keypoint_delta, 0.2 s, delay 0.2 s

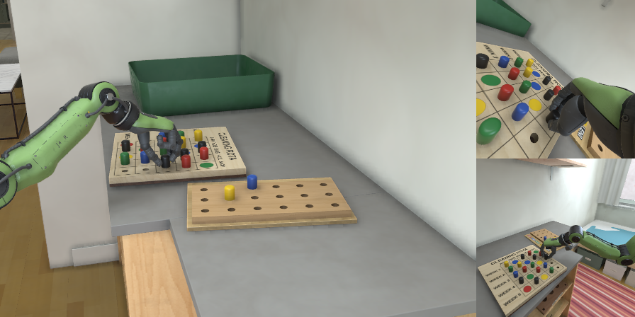R -178 448 1209, 19 97 12, 83 -22 51, 15, tips 14 32 124, 24 62 125, 6 62 125, -10 43 56. Base. Camera 1299, 0 35 94, 100 1 0

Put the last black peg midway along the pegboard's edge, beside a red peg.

R500500500494501496508497505t500495500i500505500m500505500r500500500 B500500500
